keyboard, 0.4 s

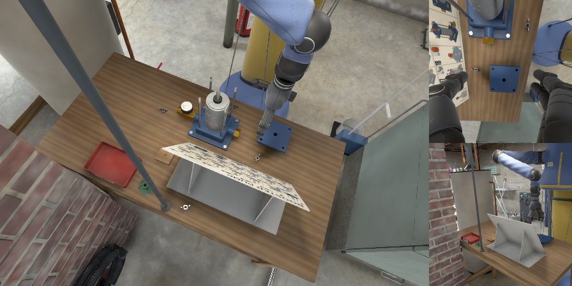R 226 737 448, 0 100 1, 40 -1 92, 134, tips 0 -79 176, 15 78 178, -15 78 178. Base. Camera 900, 5 91 42, 100 -6 0

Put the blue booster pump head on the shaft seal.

> d41 f52 s6
